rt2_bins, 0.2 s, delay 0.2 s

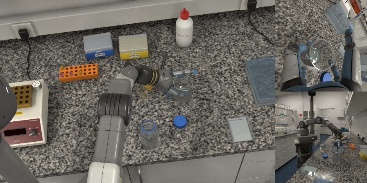R 588 156 84, 61 -52 -60, -64 -77 1, 64, tips 0 -39 123, 79 0 121, 0 38 123, -79 0 121. Camera -98 -324 1283, 39 41 -83, 64 -77 -8

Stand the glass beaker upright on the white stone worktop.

0 128 128 128 128 128 128 156 128 128 128 128 128 128 128 128 128 128 128 128
